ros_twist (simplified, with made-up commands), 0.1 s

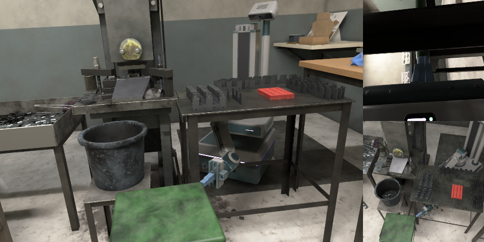R 942 182 432, 99 -11 4, 4 0 -100, 0. Base. Camera 1735 578 983, -81 -49 -32, -50 86 -5

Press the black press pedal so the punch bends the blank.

twist: {linear: {x: 0.024, y: 0.012, z: 0.003}, angular: {x: 0.01, y: 0.03, z: 0.19}}
gripper: {position: 0.000}
cmd_vel: {linear: {x: 0.001, y: 0.000}, angular: {z: -0.01}}
